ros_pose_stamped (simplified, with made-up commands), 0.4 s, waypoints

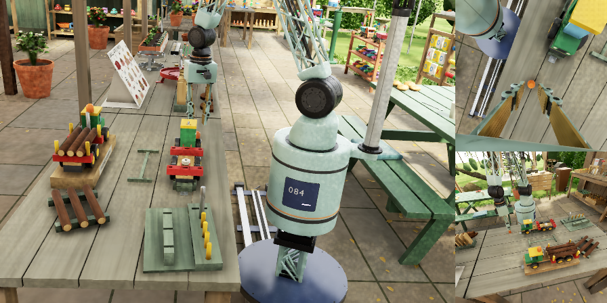R -43 -484 85, 1 1 -100, 60 -80 0, 40. Base. Camera 1509 122 667, -88 -26 -40, -32 95 7
pose: {position: {x: -0.0431, y: -0.4843, z: 0.0854}, orientation: {x: -0.949, y: -0.315, z: -0.005, w: 0.002}}
gripper: {position: 0.0398}
base: {forward: 0.0000, left: 0.0000, turn_left: 0.000}

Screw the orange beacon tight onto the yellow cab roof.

pose: {position: {x: -0.0450, y: -0.4857, z: 0.0289}, orientation: {x: -0.949, y: -0.315, z: 0.002, w: 0.002}}
base: {forward: 0.0001, left: 0.0000, turn_left: 0.000}
